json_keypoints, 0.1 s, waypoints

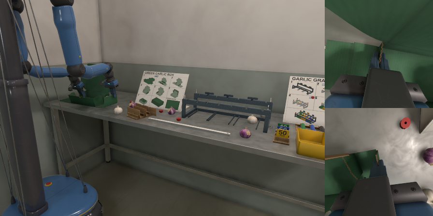R 501 -159 72, 25 -1 -97, 4 -100 2, 2. L 493 162 42, 48 2 -88, 5 -100 0, 6. Base. Camera -747 -1230 435, 85 45 -27, 47 -88 1
{"right": {"points": [471.5, -158.7, 188.2, 500.8, -148.4, 71.8, 501.7, -170.6, 72.2]}, "left": {"points": [435.6, 159.1, 146.8, 494.1, 148.7, 41.7, 492.8, 174.9, 41.6]}, "base": [0.0, 0.0, 0.000]}

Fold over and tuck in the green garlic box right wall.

{"right": {"points": [474.0, -147.3, 202.9, 503.2, -144.3, 86.1, 504.1, -164.2, 87.5]}, "left": {"points": [437.5, 158.9, 140.9, 493.5, 151.5, 34.6, 492.7, 171.4, 34.6]}, "base": [-0.4, -0.1, -0.001]}
